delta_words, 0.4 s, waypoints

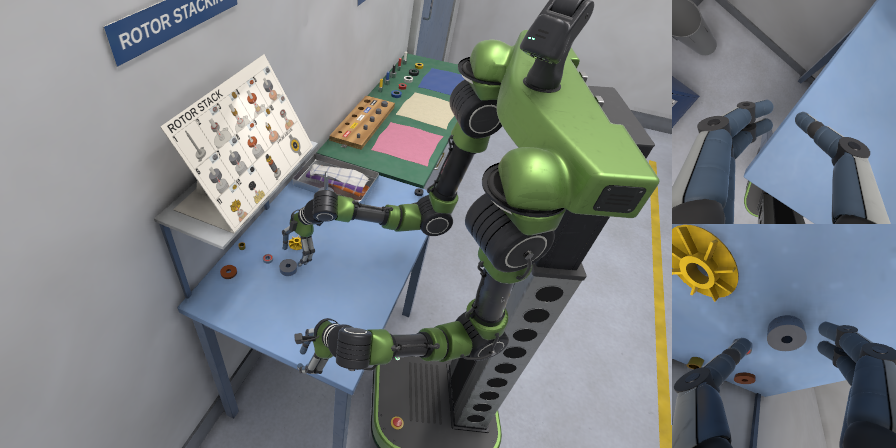R -112 1099 980, -24 94 -24, 68 -2 -73, 75, tips 0 -46 145, 12 46 146, -12 45 146. L -55 1046 576, -47 88 4, -13 -12 98, 24, tips 0 21 146, 12 -20 147, -12 -20 146. Base. Camera 1153, 2 70 71, 100 -2 0

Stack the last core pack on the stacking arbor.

R left 20 down 4 near 21 tipnear 1 ccw 2 open 1t500500500i500500500m500500500 L right 0t500500500i500500500m500501500 B500500500
